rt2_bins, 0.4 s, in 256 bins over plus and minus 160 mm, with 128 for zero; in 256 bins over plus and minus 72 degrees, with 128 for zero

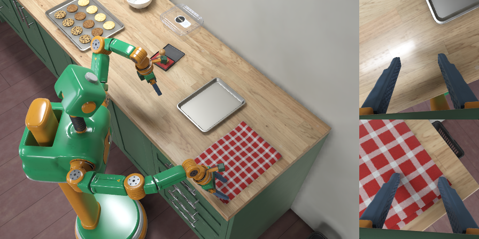R 606 -115 930, 58 7 -81, 11 -99 0, 62. L 299 291 1034, 23 11 -97, 42 -91 -1, 60. Camera 519 -808 2439, -6 55 -83, 100 8 -2

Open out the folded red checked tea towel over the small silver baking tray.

0 128 128 126 128 129 128 67 128 128 128 128 128 128 64
